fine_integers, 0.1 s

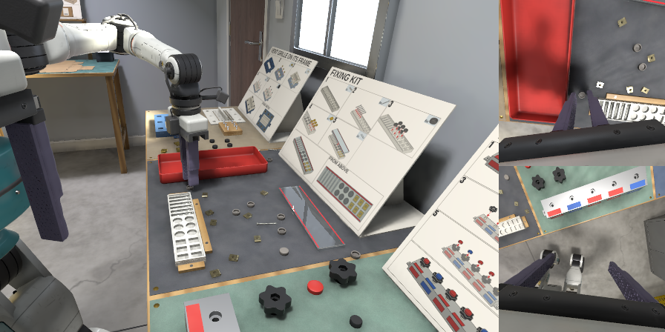R 341 -150 213, 0 0 -100, 0 -100 0, 128. L 321 370 32, 0 0 -100, 65 -76 0, 25. Base. Camera 567 -304 412, -13 89 -44, 99 16 3
34137,-14965,21325,-31393,-1,-13,12800,32076,36972,3229,29477,10860,21,2538,0,0,0

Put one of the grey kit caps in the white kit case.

34149,-14970,21317,-31393,-2,-11,12800,32062,36987,2280,29481,10863,16,2538,-9,-2,1
